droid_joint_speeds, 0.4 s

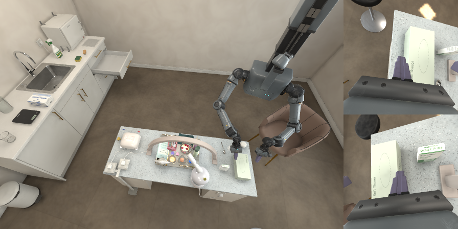R joints 49 13 -57 68 -47 -39 -99, 640 10 858, 46 33 -83, 40 -91 -15, 0. L joints 24 29 -32 97 -46 -65 -83, 580 191 857, 56 1 -83, 22 -96 14, 0. Torso joints 445. Base. Camera 1341 -300 2246, -52 -26 -82, -44 90 0

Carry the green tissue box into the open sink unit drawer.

[0.05, -0.16, -0.12, -0.45, 0.25, 0.22, -0.24, 1.00, 0.17, -0.01, -0.32, -0.35, 0.40, 0.23, -0.20, 1.00, 0.000, 0.000, 0.000, 0.000]
